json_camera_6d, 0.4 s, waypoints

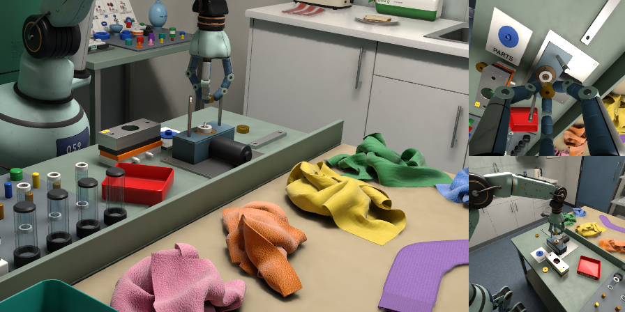R -59 -136 1528, -6 93 35, 81 25 -53, 21, tips 0 -18 146, 17 10 146, -16 9 146. Base. Camera 570, 6 -93 -36
{"arm": {"position": [-0.059, -0.136, 1.528], "rotation": [0.583, -0.254, 0.772, 0.811, 0.250, -0.529], "gripper": 0.021, "thumb": [0.000, -0.018, 0.146], "index": [0.017, 0.010, 0.146], "middle": [-0.016, 0.009, 0.146]}, "base": [0.000, 0.000, 0.000]}

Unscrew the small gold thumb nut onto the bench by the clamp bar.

{"arm": {"position": [-0.012, -0.185, 1.573], "rotation": [0.582, -0.254, 0.772, 0.811, 0.252, -0.528], "gripper": 0.006, "thumb": [0.000, -0.012, 0.143], "index": [0.008, 0.004, 0.142], "middle": [-0.007, 0.003, 0.142]}, "base": [0.000, 0.000, 0.000]}
